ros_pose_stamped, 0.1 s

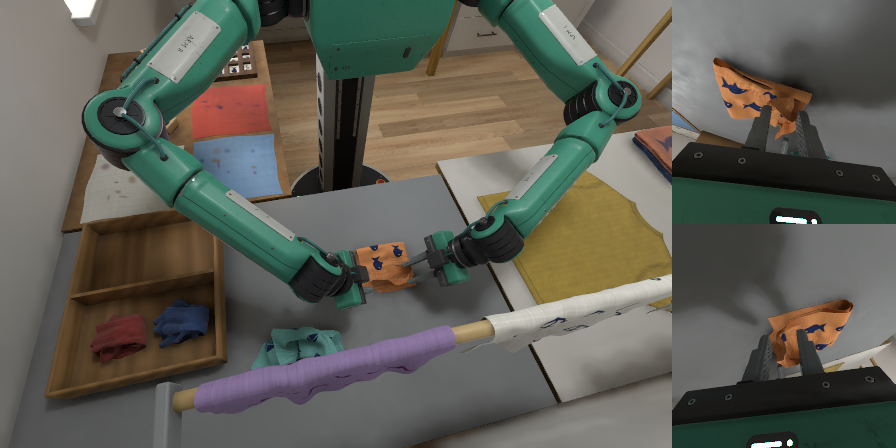R 589 -136 39, -14 57 -81, -98 1 17, 30. L 592 -24 40, -15 -58 -80, 98 0 -19, 30. Base. Camera 826 -283 719, -50 15 -85, 24 97 3
right_pose: {position: {x: 0.5893, y: -0.1363, z: 0.0389}, orientation: {x: -0.652, y: 0.693, z: 0.269, w: 0.151}}
right_gripper: {position: 0.0301}
left_pose: {position: {x: 0.5915, y: -0.0238, z: 0.0400}, orientation: {x: 0.650, y: 0.692, z: -0.275, w: 0.151}}
left_gripper: {position: 0.0300}
base: {forward: 0.0000, left: 0.0000, turn_left: 0.000}

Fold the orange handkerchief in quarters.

right_pose: {position: {x: 0.5995, y: -0.1409, z: 0.0556}, orientation: {x: -0.662, y: 0.687, z: 0.244, w: 0.174}}
left_pose: {position: {x: 0.6012, y: -0.0192, z: 0.0562}, orientation: {x: 0.659, y: 0.687, z: -0.253, w: 0.174}}
